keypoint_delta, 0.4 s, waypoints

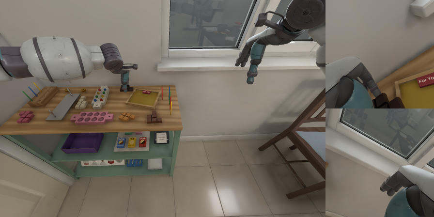R 335 241 465, 0 100 0, 17 0 99, 119, tips 21 -14 152, 30 130 154, 6 130 155. L -225 433 636, -8 100 -1, 9 0 -100, 28, tips 21 -24 153, 22 -90 155, 9 -56 78. Base. Camera 521, 0 70 71, 100 0 0

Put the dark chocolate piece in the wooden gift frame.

R500500500 L516502501486500527523500491t501488498i502512498m500500500
